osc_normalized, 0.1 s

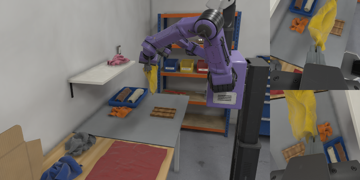R 463 -126 410, 50 29 -81, 86 -18 47, 2. L 466 61 419, 25 -62 -74, -97 -16 -19, 3. Base. Camera 148 1323 732, 28 -90 -32, -96 -29 -3

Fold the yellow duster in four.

[0.000, 0.000, 0.000, 0.000, 0.000, 0.000, 0.93, 0.000, 0.000, 0.000, 0.000, 0.000, 0.000, 0.93, 0.000, 0.000, 0.000]
